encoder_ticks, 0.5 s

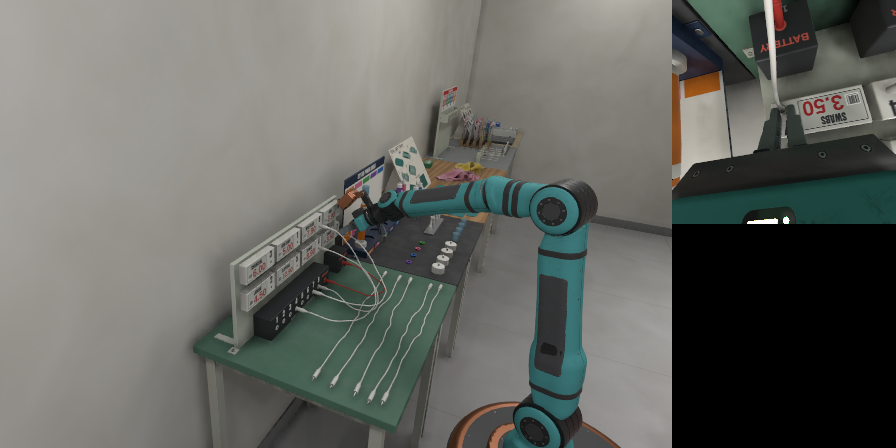R joints 37 5 107 50 26 -62, 734 -419 145, 78 -18 -60, 22 98 0, 9. Base. Camera 470 1011 795, 18 -90 -39, -97 -22 5
2471,2107,3266,2616,2339,1339,9,0,0,2048

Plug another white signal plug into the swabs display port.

2471,2105,3270,2623,2334,1329,24,-1,0,2048
